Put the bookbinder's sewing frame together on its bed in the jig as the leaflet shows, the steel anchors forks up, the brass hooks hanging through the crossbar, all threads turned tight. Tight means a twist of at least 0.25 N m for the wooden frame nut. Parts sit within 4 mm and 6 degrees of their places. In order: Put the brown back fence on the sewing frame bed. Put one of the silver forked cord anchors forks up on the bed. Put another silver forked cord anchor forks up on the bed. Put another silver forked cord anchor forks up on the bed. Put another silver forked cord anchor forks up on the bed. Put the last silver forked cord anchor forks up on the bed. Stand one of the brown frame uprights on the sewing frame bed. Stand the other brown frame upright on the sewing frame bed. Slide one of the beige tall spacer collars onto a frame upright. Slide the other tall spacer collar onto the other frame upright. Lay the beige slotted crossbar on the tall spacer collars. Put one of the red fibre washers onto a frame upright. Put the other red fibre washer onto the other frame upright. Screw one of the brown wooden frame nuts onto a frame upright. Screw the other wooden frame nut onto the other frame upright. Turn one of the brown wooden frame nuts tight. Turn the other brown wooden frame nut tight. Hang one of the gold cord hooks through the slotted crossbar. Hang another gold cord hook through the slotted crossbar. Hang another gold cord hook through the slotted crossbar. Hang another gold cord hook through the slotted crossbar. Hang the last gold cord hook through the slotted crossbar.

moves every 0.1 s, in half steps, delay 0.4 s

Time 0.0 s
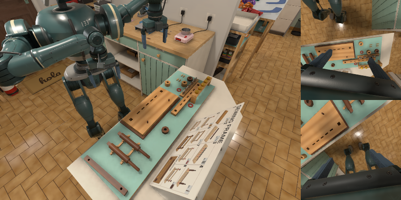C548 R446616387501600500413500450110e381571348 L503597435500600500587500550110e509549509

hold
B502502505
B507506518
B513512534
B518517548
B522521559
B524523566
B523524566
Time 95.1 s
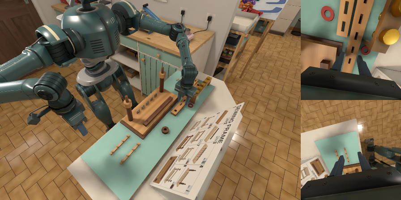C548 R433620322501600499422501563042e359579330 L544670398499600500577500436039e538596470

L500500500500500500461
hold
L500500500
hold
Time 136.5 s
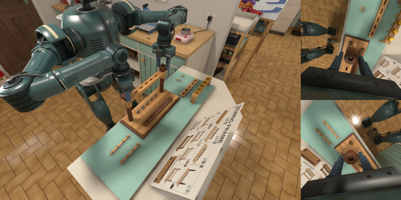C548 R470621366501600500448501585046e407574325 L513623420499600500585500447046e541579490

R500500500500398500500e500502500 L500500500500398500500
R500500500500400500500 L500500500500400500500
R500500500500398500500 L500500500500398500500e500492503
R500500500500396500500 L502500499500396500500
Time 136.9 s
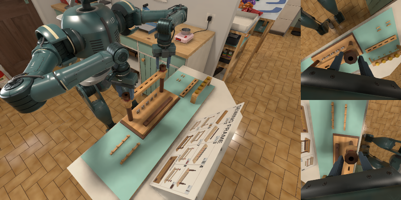C548 R470621366501600499403501523046e408576325 L513623420499600500597501523046e541577490

R500500500500398500500 L500500500500398500500
R500502500500398500500 L500500500500398500500e498488501
R501500502500398500500e500498500 L500500500500398500500
R500500500500398500500 L500500500500398500500
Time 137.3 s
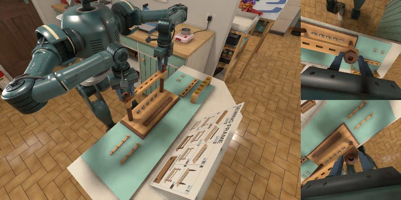C548 R471621366501600499415501447046e408577325 L513623420499600500553501585046e541576490

R500500500500406500500 L500500500500406500500
R500500500500442500500 L500500500500442500500
R500500500500480500500 L500500500500480500500
hold
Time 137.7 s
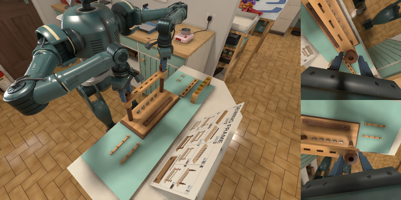C548 R471622366501600500477500403046e408578325 L513623420499600499477500597046e541574491

R500500500500500500460 L500500500500500500460
R500500500500502500460 L500500500500500500460
R500500500500502500460 L500500500500500500460
R500500500500500500463 L500500500500502500463
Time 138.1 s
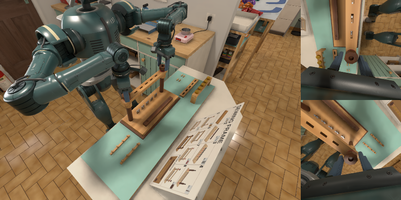C548 R471621366501600500523500403046e408578325 L513623420499600499436500577046e541574491

R500500500500506500500 L500500500500508500500
R500500500500544500500 L500500500500544500500
R500500500500584500500 L500500500500582500500
R500500500500598500500 L500500500500598500500
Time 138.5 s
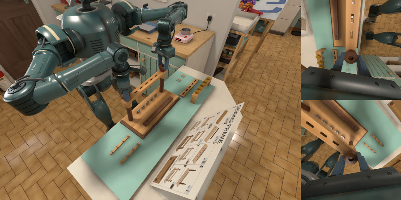C548 R471621366501600500522500403036e408578325 L513623420499600499436500577036e541574491

R500500500500602500500e500490500 L500500500500602500500e499502496
R500500500500604500500 L500500500500604500500
R500500500500604500500 L500500500500604500500
R500500500500602500500 L500500500502602499500
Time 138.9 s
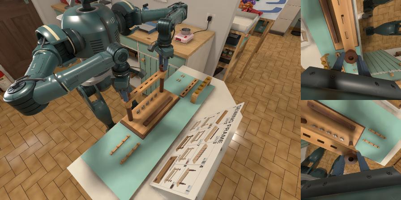C548 R471621366501600500490500401036e408578325 L513623420499600499464500593036e541575491

R500500500502602499500 L500500500502602499500
R500500500502602499500e497492500 L500500500500602500500e499498498
R500500500502604499500 L501500502500604500500
R500500500502604499500 L501500502500604500500
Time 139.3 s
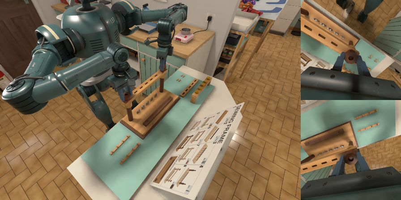C548 R471622366501600499422500437036e408577325 L513623420499600499541501591036e541576490

R500500500502602499500 L501500502500600500500
R501500502500602500500 L500500500500600500500
R501500502500604500500e498490501 L500500500500604500500e503500497
R501500502500602497500 L500500500499602498500
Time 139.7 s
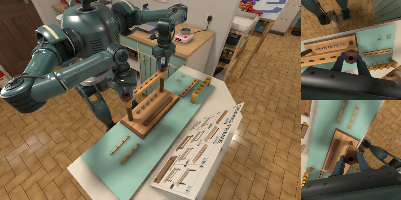C548 R470622366501600499401501511036e408576325 L513623420499600499594502535036e541577490

R500500500500602497500 L500500500499602498500
R500500500500602497500 L501500502500602500500
R501500502499602498500 L501500502500602500500
R501500502499602498500e497490500 L500500500499602498500e503500500
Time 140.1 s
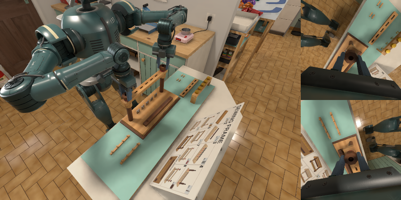C548 R470622366500600499438501578036e408574325 L513623420498600500591501459036e541578490

R502500499499602498500 L500500500499602498500
R502500499500602497500 L500500500500602500500
R502500499499602498500 L500500500500602500500
R503500500500602500500e497488500 L500500500500602500500e502500499
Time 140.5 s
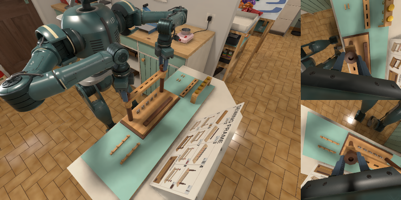C548 R470622366501600500511500599036e408574325 L513623420498600500535500406036e541580490

R503500500500604500500 L500500500500604500500
R500500500499604498500 L500500500500604500500
R500500500499602498500 L500500500500602500500
R502500499500604500500 L500500500500602500500
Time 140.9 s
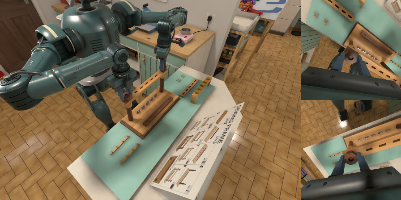C548 R470622366501600500578499563036e407572325 L513623420499600500459499409036e541581489

R502500499500596500500 L500500500500594500500e500500500
R500500500499558498500 L500500500500558500500
R500500500499520498500 L500500500500522500500
hold
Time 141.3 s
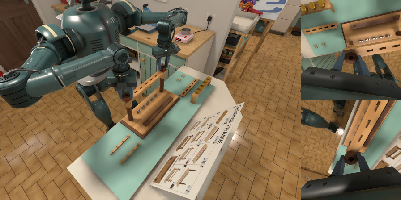C548 R470622367501600500599499489036e407570325 L513623420499600500406499465036e541582489

hold
R500500500500500500510 L500500500501500502510
hold
hold
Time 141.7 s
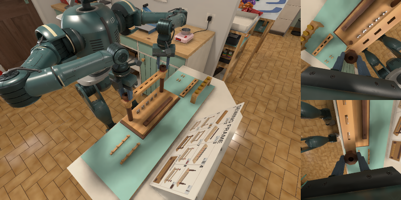C548 R470622367501600500584499446036e407570325 L513623420499600499401499510036e541582489

hold
R500500500500492500500 L500500500500492500500
R500500500500456500500 L500500500500456500500
R500500500500418500500e500500500 L500500500500418500500
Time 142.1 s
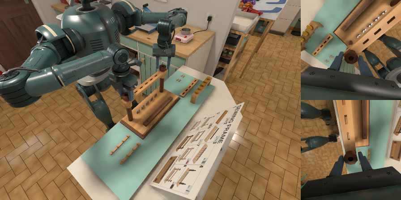C548 R471622366501600500584499445046e407570325 L513623420499600500401499510046e541582489

R500500500499402498500 L500500500500402500500
R500500500499398498500 L500500500502396499500e501490502
R500500500500398500500 L500500500502398499500
R499500498500398500500 L500500500500398500500
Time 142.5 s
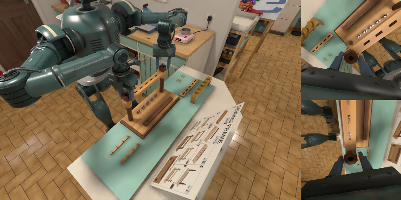C548 R471622366501600500591499459046e407570325 L513623420498600500400498495046e541582489

R499500498500398500500 L500500500500398500500
R500500500500398500500 L500500500502398499500
R500500500500396500500e504500502 L500500500502398499500e500492500
R500500500499398498500 L500500500500398500500
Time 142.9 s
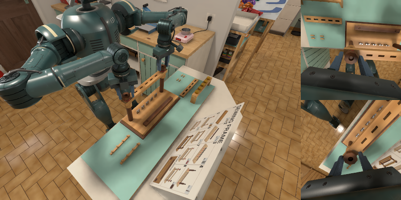C548 R471622367501600500594499533046e407571325 L513623420499600500431499427046e541581489

R500500500499398498500 L501500502500396500500
R500500500498398501500 L500500500500398500500
R500500500500398500500 L500500500500398500500e500492503
R500500500500398500500 L500500500500398500500
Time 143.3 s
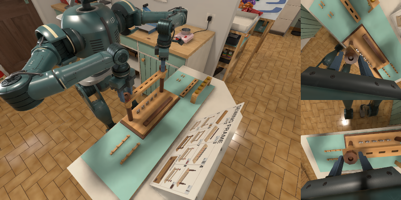C548 R470622366501600500543499590046e407573325 L513623420499600500503500400046e541580489

R500500500500398500500 L500500500502400499500
R502500499500400500500 L500500500501400502500
R502500499500398500500e500500500 L500500500500398500500
R500500500500398500500 L500500500500396500500
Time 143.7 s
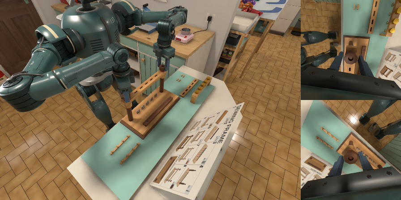C548 R470622366501600500466501594046e407574325 L513623420499600499573500432046e541579490

R500500500500398500500 L500500500500398500500e499492498
R500502500500398500500 L500500500500398500500
R500500500500398500500 L500500500500398500500
R500500500500396500500 L500500500500396500500e499490498
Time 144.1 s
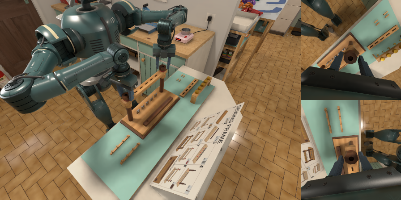C548 R471622366501600500410501543046e408576325 L513623420499600500600501503046e541578490

R500500500500396500500 L500500500500396500500
R500500500500398500500e504500502 L500500500500398500500
R501500502500400500500 L500500500500400500500
R501500502499398498500 L500500500500398500500
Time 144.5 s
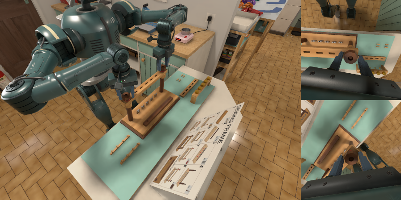C548 R471622366501600500406501467046e408577325 L513623420499600500569501573046e541577490

R500500500499398498500 L500500500500398500500
R499500498498404501500 L500500500500404500500
R500500500498442501500 L500500500500442500500e500494503
R501500502500482500500e500496500 L500500500500482500500
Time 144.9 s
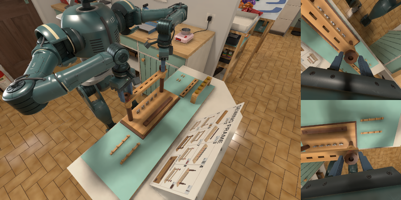C548 R471622366501600500457501410046e408578325 L513623420499600500497500600046e541575490

hold
R499500498500500500460 L499498498500500500460
R500500500500500500460 L499500498500500500460
R500500500500500500460 L500500500500500500460
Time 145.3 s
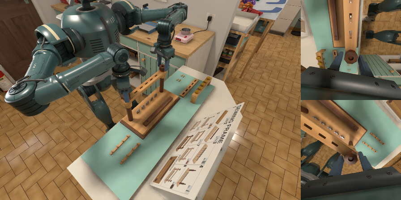C548 R471622366501600499520499402046e409579325 L513623420499600500437500578046e541575490

L500500500500500500490
R500500500500508500500 L500500500500508500490
R500500500500544500500 L500500500500544500490
R500500500500582500500 L500500500500584500500
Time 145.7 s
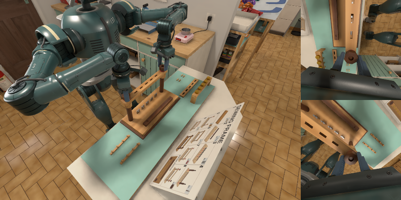C548 R471622366501600500521499402037e408578325 L513623420499600500436499577037e541575490

R500500500500598500500 L500500500500598500500
R500500500502604499500e497492500 L500500500500602500500e500502500
R500500500502604499500 L500500500500604500500
R500500500502602499500 L501500502500604500500
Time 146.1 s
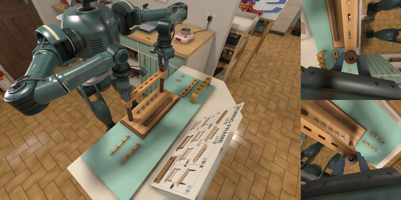C548 R471622366501600499506499400036e408578325 L513623420499600500449500586036e541575490

R500500500502602499500 L501500502500602500500
R500500500502602499500 L500500500500600500500e500500500
R500500500502602499500e498492501 L500500500500602500500
R501500502500602500500 L500502500500604500500
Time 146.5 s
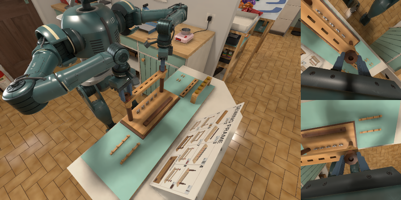C548 R471622366501600499435500424036e408577325 L513623420499600500523500597036e541576490

R501500502499602498500 L500500500500602500500
R500500500500602497500 L500500500500600500500
R500500500500602497500 L500500500500602500500
R500500500499600498500e497490500 L500502500500602500500e500500500
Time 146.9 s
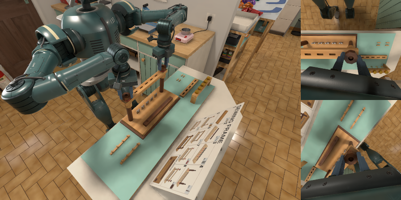C548 R470622366501600500400501492036e408576325 L513623420499600499585501553036e541577490

R501500502499600498500 L501502502500602500500
R502500499499602498500 L501502502500602500500
R502500499499604498500 L500502500500602500500
R502500499499602498500e498488501 L500502500500602500500
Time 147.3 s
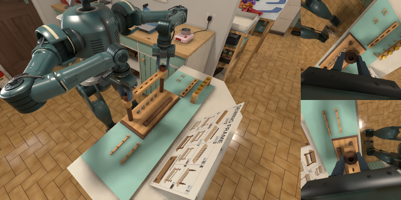C548 R470622366500600500424501565036e408576325 L513623420499600499597501477036e541579490

R500500500499602498500 L500502500500604500500
R500500500499602498500 L500502500500602500500e499500498
R502500499499602498500 L500502500500600500500
R502500499500602500500 L501502502500602500500
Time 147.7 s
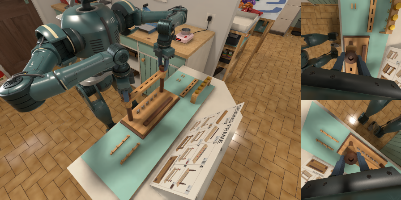C548 R470622366500600500491500600036e408574325 L513623420499600499553500415036e541580490

R502500499500602500500 L501502502500602500500
R500500500499602498500 L500502500500602500500
R500500500498602501500e501488502 L500502500500602500500e500498497
R502500499498602501500 L500502500500602500500
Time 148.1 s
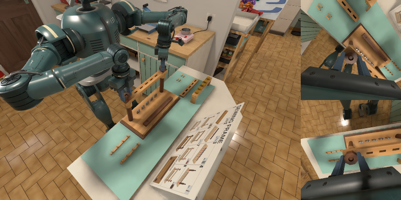C548 R470622367501600500565499576036e407573325 L513623420499600499477499403036e541580490

R502500499500602500500 L500502500500602500500
R500500500500594500500 L500502500500594500500
R500500500500558500500 L500502500500558500500
L500500500500520500500
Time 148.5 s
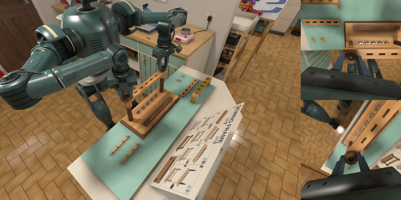C548 R470622367501600500600499508036e407571325 L513624420499600499415499447036e541581489

hold
hold
R500500500500500500510 L500500500500500500510
hold
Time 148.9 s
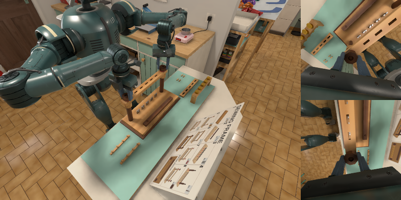C548 R470623366501600500585499447036e407570325 L513624420499600500400499509036e541582489

hold
hold
R500500500500476500500 L500500500500476500500
R500500500498436501500 L502500499500434500500
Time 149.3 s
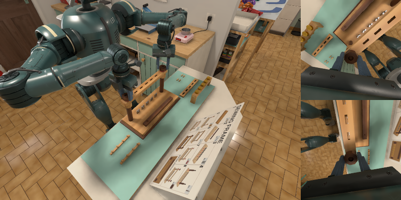C548 R470623366501600500584499446042e407570325 L513624420499600500401499511043e541582489

R500500500498408501500e503500500 L502500499500406500500e501492502
R500500500500400500500 L500500500500400500500
R500500500500398500500 L500500503502400499500
R500500500500398500500 L500500500500398500500
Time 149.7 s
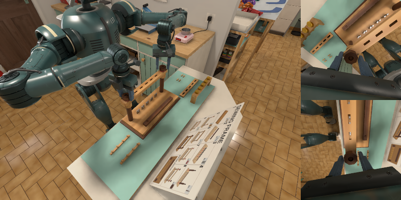C548 R470622366501600500591499459046e407571325 L513624420499600499400499496046e541582489

R500500500500398500500 L500500500500398500500
R500500500500396500500e499504498 L500500500500398500500e503492500
R499502498500398500500 L500500500500398500500
R499502498500398500500 L500500500500396500500
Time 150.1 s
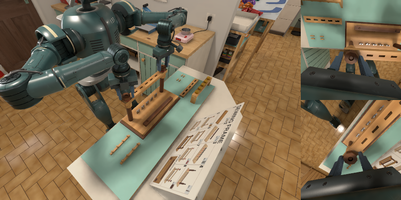C548 R470622366501600500594499534046e407572325 L513624420499600500431499428046e541581489

R500500500500398500500 L500502500501396502500
R500498500500398500500e500500500 L500500500501398502500e500492500
R500500500500398500500 L500500500500398500500
R500500500500398500500 L500498500502400499500
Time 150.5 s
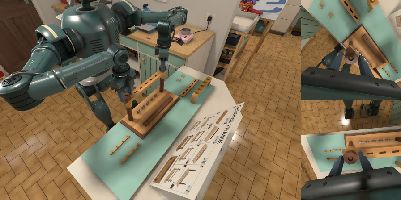C548 R470623366501600500543500590046e407573325 L513624420499600499503499400046e541580490

R500500500500398500500 L500500500502398499500
R500500500500398500500 L500500500500398500500
R500500500500398500500 L500500500500400500500e500490503
R500500500500398500500e500502500 L500500500500398500500
